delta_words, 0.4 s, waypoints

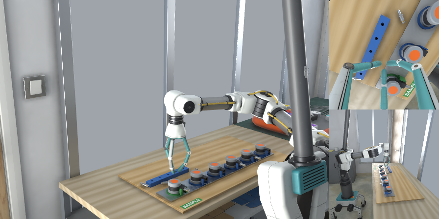R 50 666 1417, 0 100 -1, 62 -1 -79, 17, tips 0 -15 199, 13 7 199, -13 7 199. Base. Camera 742, 0 28 96, 100 -1 0

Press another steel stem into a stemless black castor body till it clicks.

R left 20 down 16 near 7 tipaway 1 ccw 2 close 1t500500500i500500500m500500500 B500500500
